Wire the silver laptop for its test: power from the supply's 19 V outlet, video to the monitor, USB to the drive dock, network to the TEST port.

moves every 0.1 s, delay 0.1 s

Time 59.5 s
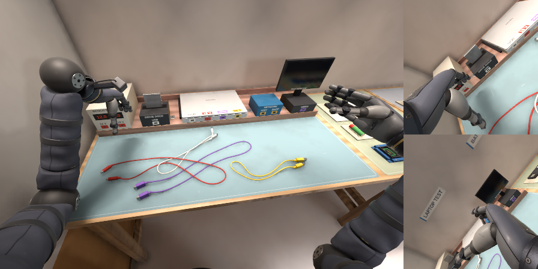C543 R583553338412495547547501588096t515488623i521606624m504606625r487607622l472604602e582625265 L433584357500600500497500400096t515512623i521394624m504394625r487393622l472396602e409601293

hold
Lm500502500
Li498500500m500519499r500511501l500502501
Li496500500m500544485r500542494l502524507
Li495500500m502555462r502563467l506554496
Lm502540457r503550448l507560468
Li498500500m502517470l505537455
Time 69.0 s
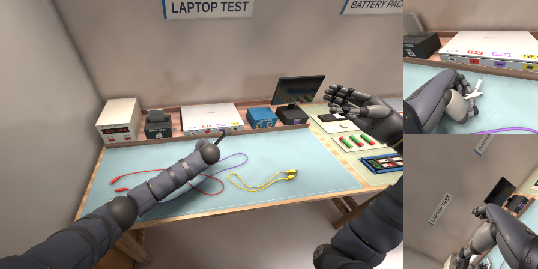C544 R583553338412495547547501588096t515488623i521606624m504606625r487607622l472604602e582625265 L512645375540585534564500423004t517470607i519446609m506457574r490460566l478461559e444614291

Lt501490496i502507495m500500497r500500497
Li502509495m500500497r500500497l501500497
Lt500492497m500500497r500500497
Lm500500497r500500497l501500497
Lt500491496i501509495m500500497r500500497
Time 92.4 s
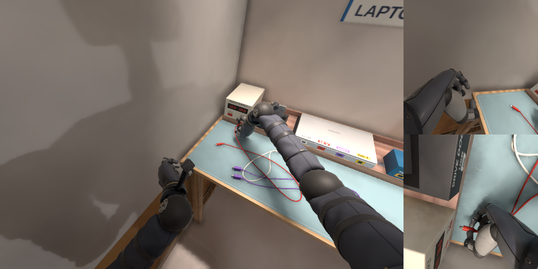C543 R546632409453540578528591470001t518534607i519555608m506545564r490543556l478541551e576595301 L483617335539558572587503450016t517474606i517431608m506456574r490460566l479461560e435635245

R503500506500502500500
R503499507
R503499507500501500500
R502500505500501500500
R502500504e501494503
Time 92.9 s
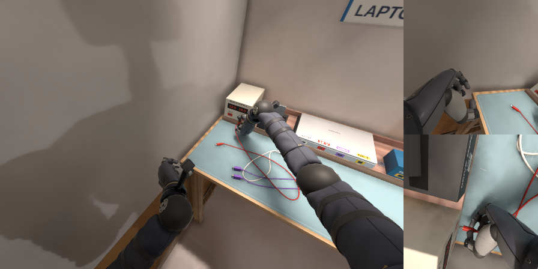C543 R547633412454540579527591469001t518534607i519555608m506545564r490543556l478541551e573592303 L483617335539558572587503450016t517474606i517431608m506456574r490460566l479461560e435635245

R502500503
R503499503
R502500503
R502499504
hold
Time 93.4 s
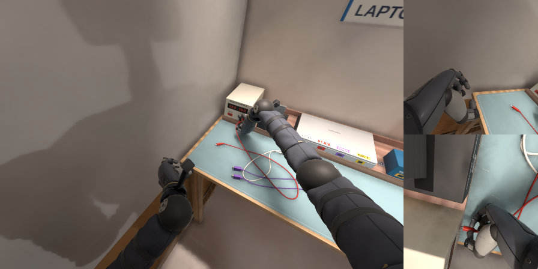C543 R548632414455540580527591469001t517534606i519555608m506545564r490543556l478541551e573589305 L483617335539558572587503450016t517474606i517431608m506456574r490460566l479461560e435635245

Rt501506498i501493497
Rt501507497i501492496
Rm500500499
Rt501509496i502491495
Rt502514493i503486492m500500501
Rt503521487i504480486m500500501
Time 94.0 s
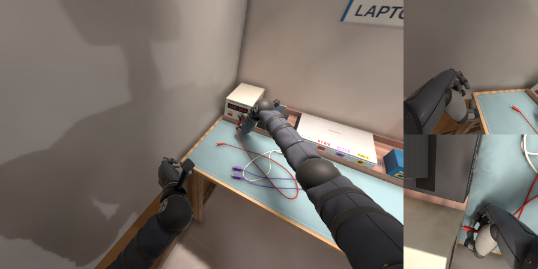C543 R548632414455540580527591469000t517535606i519555608m506545563r490543556l478541551e573589305 L483617335539558572587503450016t517474606i517431608m506456574r490460566l479461560e435635245

R502500502t503522486i504479485
R503500503i505479484m500500499
R503500504
R504500505
R505500506t503522486
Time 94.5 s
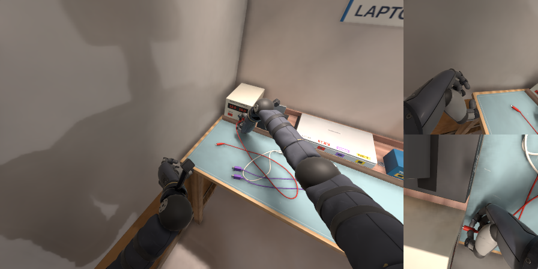C543 R549632415455540580527591469000t517535606i519555609m506545563r490543556l478541551e572588306 L483616335539558572587503450016t517474606i517431608m506456574r490460566l479461560e435635245

R505500507
R505500507
R505500506
R505500507
hold
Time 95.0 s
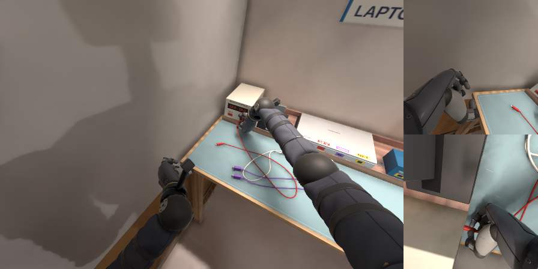C543 R550632417455540580527591469000t516536606i519555609m506544563r490543556l478541551e571586308 L484616335539558572587503450016t517474606i517431608m506456574r490460566l479461560e435635246

hold
hold
R502500503500500500500t505520488i505480485
R501500501t503510495i502490492m500500504r500499502l501499502
R500500501t502498499i500505498m500498508r500499505l501498505
Rt502492501i499511499m500499509r500498505l501497506
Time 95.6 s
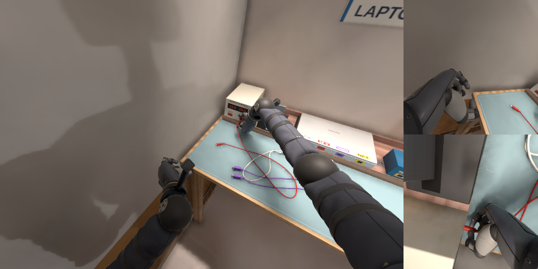C543 R549632416455540580527591469000t516535606i519555608m506544564r490543557l479541552e571586307 L483617335539558572587503450016t517474606i517431608m506456574r490460566l479461560e435635245

Rt501491502i498511500l500499506
R500499499i499508501m500501503r500500502
R502497496t500498500i500502501m500500502r500500502l500500502
R506496493l500500501
R509492490500499500500i500499500m500500501r500500502
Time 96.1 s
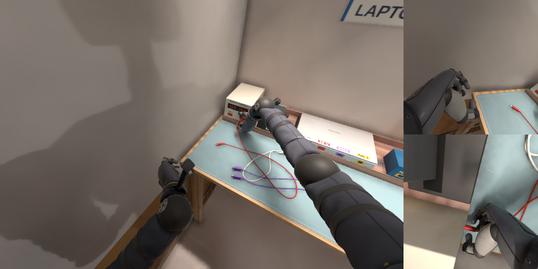C544 R550631416455540580527591469014t517527607i517567608m506543573r490541563l479539559e572587306 L483617335539558572587503450016t517474606i517431608m506456574r490460566l479461560e435635245

R511486488501498499500r500500502
R509481487502495497500
R506479488503491496500r500499501
R502480491504488494500
R499482494506486492500
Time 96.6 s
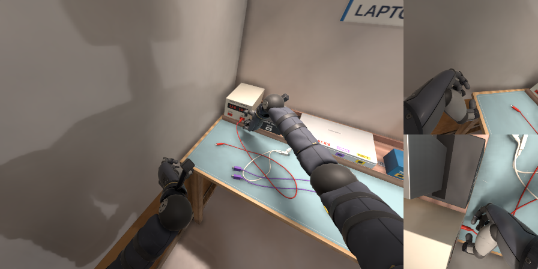C543 R554624410451540577532591474013t518527607i517567608m506543574r490541565l479539560e582590301 L483617335539558572587503450016t517474606i517431608m506456574r490460566l479461560e435635245

R498483496507485492500
R498485496506485492500
R497489496506485492500
R496493496507484491500
R495498497507484491500
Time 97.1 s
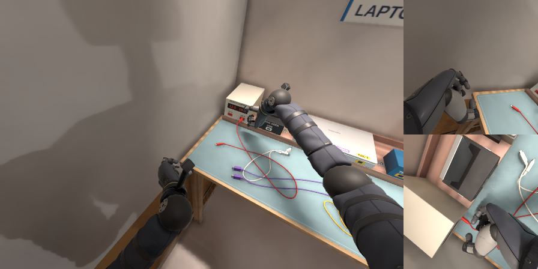C543 R552615407437540567550586495013t518527607i517567608m506543574r490540566l479539560e588589299 L483617335539558572587503450016t517474606i517431608m506456574r490460566l479461560e435635245

R494501497507485492500
R493503497506485492500
R492505497506484491500
R492506498507484491500
R493508498507485492500
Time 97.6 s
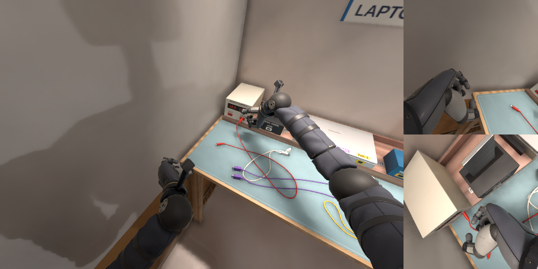C543 R549616404427544552561576522013t518527607i517567608m506543574r490540566l479539560e591590298 L483617335539558572587503450016t517474606i517431608m506456574r490460566l479461560e435635245

R492510498507485492500
R492511498506485491500
R492511498506485491500e497505498
R491511497507485492500
R491510496507484492500
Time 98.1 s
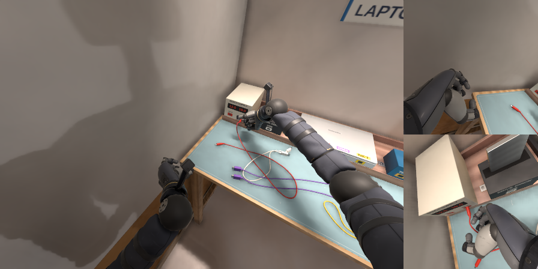C543 R544622403422551536562562548013t518527607i517567608m506543574r490540566l479539560e591591297 L483617335539558572587503450016t517474606i517431608m506456574r490460566l479461560e435635245

R491508496506484491500
R491507496506485491500
R491506495507485492500
R491506494507485492500
R491504493507485491500
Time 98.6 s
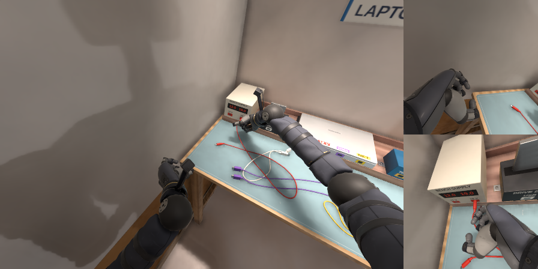C544 R539627400423560520553545571013t518527607i517567608m506543574r490540566l479539560e591592296 L483617335539558572587503450016t517474606i517431608m506456574r490460566l479461560e435635245

R491503492506484491500
R491502492506484492500
R491501492506485492500
R491500491507485491500
R491498491507485491500
